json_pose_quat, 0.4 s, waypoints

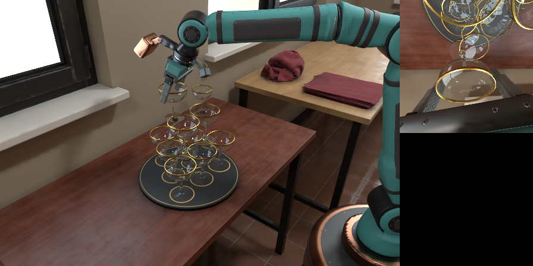R 665 479 1020, 35 16 -92, -43 90 0, 91. Camera -98 1020 1428, 65 -56 -52, -66 -75 -1
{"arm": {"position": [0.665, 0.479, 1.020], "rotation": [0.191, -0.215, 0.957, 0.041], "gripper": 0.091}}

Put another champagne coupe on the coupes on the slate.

{"arm": {"position": [0.621, 0.512, 1.013], "rotation": [0.193, -0.164, 0.967, 0.030], "gripper": 0.085}}
